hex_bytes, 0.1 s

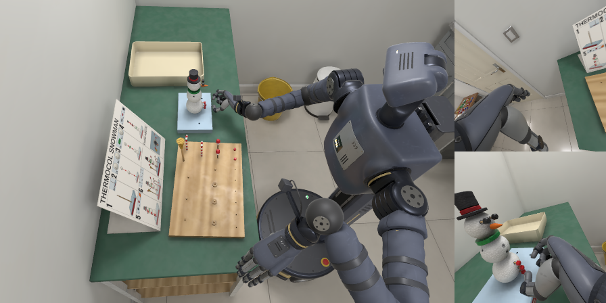R 4 1006 911, -84 53 3, -4 -12 99, 17, tips 17 25 106, 17 69 108, 7 44 74, -10 40 66, -22 39 60. L 139 740 170, 0 100 0, 88 0 48, 96, tips 15 12 123, 21 -106 124, 4 -106 125, -13 -107 122, -28 -104 102. Base. Camera 1090, 6 84 54, 100 -7 0

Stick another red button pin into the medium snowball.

80F77A78F858795739D3B800800800800800800800800800800800800800800800800800800800800800000800800800800800800800800800800800800800800800800800800
